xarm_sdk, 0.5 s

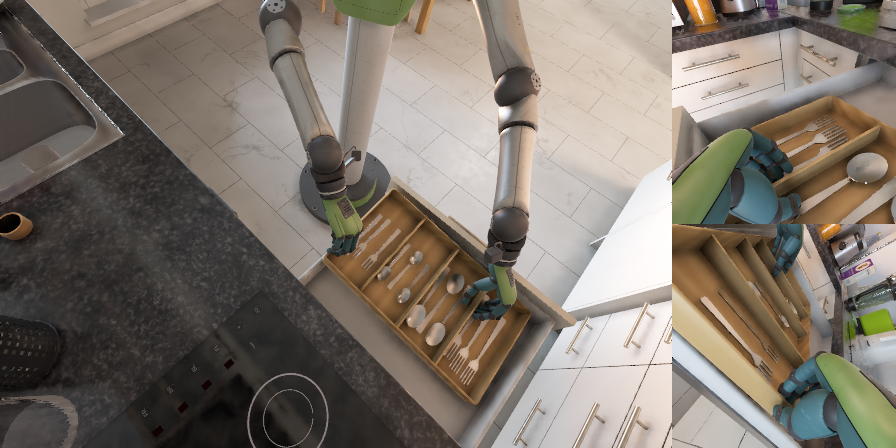R 722 133 100, 31 -15 -94, 43 90 -1, 0, tips 15 43 123, 20 56 125, 5 58 125, -12 60 121, -28 54 109. L 748 491 48, 37 -32 -87, -54 -84 8, 24, tips 15 -27 125, 21 -66 126, 4 -65 125, -13 -66 121, -28 -66 109. Camera 1019 185 801, -44 -9 -90, -32 95 6
right.set_servo_cartesian([721.8, 133.1, 100.5, -179.5, 20.1, 154.9])
right.set_gripper_position(0)
right.move_thumb(15.1, 42.7, 123.3)
right.move_index(20.4, 55.8, 125.3)
right.move_middle(5.0, 57.8, 124.7)
right.move_ring(-12.0, 59.5, 121.5)
right.move_little(-27.8, 53.9, 109.5)
left.set_servo_cartesian([747.9, 490.5, 48.1, 174.7, -29.0, -30.2])
left.set_gripper_position(213)
left.move_thumb(14.9, -26.7, 124.7)
left.move_index(21.3, -65.9, 125.5)
left.move_middle(4.4, -65.5, 125.5)
left.move_ring(-12.5, -65.9, 121.4)
left.move_little(-27.8, -65.8, 108.9)

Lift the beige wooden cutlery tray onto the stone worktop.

right.set_servo_cartesian([722.0, 132.9, 101.5, -179.6, 20.2, 154.6])
right.move_thumb(20.0, 74.4, 105.2)
right.move_index(19.4, 35.8, 116.3)
right.move_middle(5.0, 48.7, 120.2)
right.move_ring(-11.6, 54.0, 119.5)
left.set_servo_cartesian([748.0, 490.4, 48.0, 174.8, -28.9, -30.2])
left.set_gripper_position(34)
left.move_thumb(15.1, -37.9, 124.8)
left.move_index(21.3, -54.6, 125.7)
left.move_middle(4.4, -55.9, 125.6)
left.move_ring(-12.5, -56.7, 121.5)
left.move_little(-27.8, -57.7, 108.9)
